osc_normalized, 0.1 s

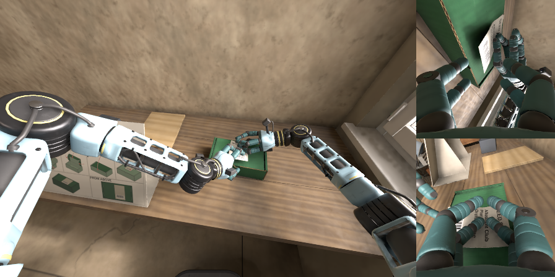R 568 -131 95, 14 93 -33, 95 -22 -20, 4, tips 19 -10 131, 19 10 131, -19 9 131, -19 -9 131. L 470 -98 110, 61 -58 -53, 51 -22 83, 48, tips 18 32 131, 19 -32 131, -19 -32 131, -19 32 131. Base. Head 0 45. Camera 131 0 561, 71 0 -71, 0 -100 0

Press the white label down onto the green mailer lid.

[-0.002, 0.000, 0.022, 0.000, 0.000, 0.000, 0.93, 0.000, 0.000, 0.000, 0.000, 0.000, 0.000, 0.000, 0.000, 0.000, 0.000, 0.000, 0.000, -0.020, 0.043, 0.041, 0.000, 0.000, 0.000, 0.11, 0.000, 0.012, 0.000, 0.000, -0.008, 0.000, 0.000, -0.008, -0.002, 0.000, 0.013, 0.000, 0.000, 0.000, 0.000, 0.000, 0.000]
